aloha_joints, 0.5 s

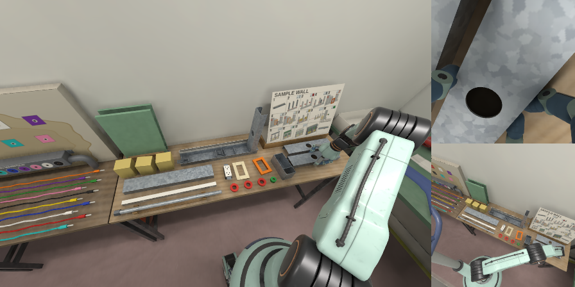R joints 52 61 72 20 43 114, 407 -474 22, 16 7 -99, -99 1 -16, 52, tips 0 -52 146, 11 22 141, -12 22 141. Torso joints 311. Base. Head -12 50. Camera 45 194 759, 63 -13 -77, -21 -98 0
[0.904, 1.058, 1.257, 0.346, 0.757, 1.990, 0.36, 0.000, -0.052, 0.146, 0.011, 0.022, 0.141, -0.012, 0.022, 0.141, 0.311, 0.000, 0.000, 0.000, -0.208, 0.874]

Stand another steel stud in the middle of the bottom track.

[0.912, 0.987, 1.294, 0.340, 0.790, 1.995, 0.26, 0.000, -0.010, 0.134, -0.001, -0.001, 0.130, 0.000, 0.000, 0.130, 0.311, 0.000, 0.000, 0.000, -0.208, 0.874]
